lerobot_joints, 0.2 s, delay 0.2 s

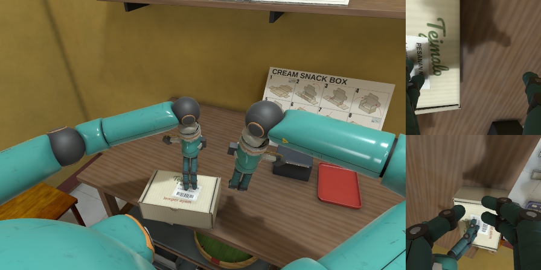R joints 82 72 -66 120 -96 70 63, 452 -168 178, 25 22 -94, -96 -5 -27, 20, tips 0 -19 146, 12 18 147, -12 18 146. L joints 81 18 -56 72 57 -94 -114, 547 -26 105, 22 1 -98, 98 4 22, 126, tips 0 75 145, 12 -82 143, -12 -74 146. Torso joints 478. Base. Camera -38 -223 676, 77 22 -59, 25 -97 -4
{"right_j1.pos": 81.7, "right_j2.pos": 72.1, "right_j3.pos": -66.1, "right_j4.pos": 120.0, "right_j5.pos": -95.5, "right_j6.pos": 69.9, "right_j7.pos": 62.9, "right_grip.pos": 16, "right_thumb_x.pos": 0.0, "right_thumb_y.pos": -19.4, "right_thumb_z.pos": 145.9, "right_index_x.pos": 11.5, "right_index_y.pos": 18.4, "right_index_z.pos": 146.7, "right_middle_x.pos": -11.5, "right_middle_y.pos": 17.5, "right_middle_z.pos": 146.1, "left_j1.pos": 81.4, "left_j2.pos": 17.8, "left_j3.pos": -56.2, "left_j4.pos": 71.8, "left_j5.pos": 56.8, "left_j6.pos": -93.7, "left_j7.pos": -114.2, "left_grip.pos": 100, "left_thumb_x.pos": 0.0, "left_thumb_y.pos": 75.1, "left_thumb_z.pos": 145.4, "left_index_x.pos": 11.5, "left_index_y.pos": -82.1, "left_index_z.pos": 143.1, "left_middle_x.pos": -11.5, "left_middle_y.pos": -73.7, "left_middle_z.pos": 146.4, "t1.pos": 478.3, "forward.pos": 0.0, "left.pos": 0.0, "turn_left.pos": 0.0}

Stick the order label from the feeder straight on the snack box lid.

{"right_j1.pos": 81.7, "right_j2.pos": 72.0, "right_j3.pos": -66.1, "right_j4.pos": 120.1, "right_j5.pos": -95.6, "right_j6.pos": 70.0, "right_j7.pos": 63.0, "right_grip.pos": 16, "right_thumb_x.pos": 0.0, "right_thumb_y.pos": -19.3, "right_thumb_z.pos": 145.9, "right_index_x.pos": 11.5, "right_index_y.pos": 19.0, "right_index_z.pos": 147.0, "right_middle_x.pos": -11.5, "right_middle_y.pos": 18.3, "right_middle_z.pos": 146.7, "left_j1.pos": 81.5, "left_j2.pos": 18.5, "left_j3.pos": -56.5, "left_j4.pos": 72.9, "left_j5.pos": 56.0, "left_j6.pos": -93.9, "left_j7.pos": -113.3, "left_grip.pos": 100, "left_thumb_x.pos": 0.0, "left_thumb_y.pos": 75.0, "left_thumb_z.pos": 145.5, "left_index_x.pos": 11.5, "left_index_y.pos": -74.5, "left_index_z.pos": 146.2, "left_middle_x.pos": -11.5, "left_middle_y.pos": -73.4, "left_middle_z.pos": 146.6, "t1.pos": 478.2, "forward.pos": 0.1, "left.pos": 0.0, "turn_left.pos": 0.0}
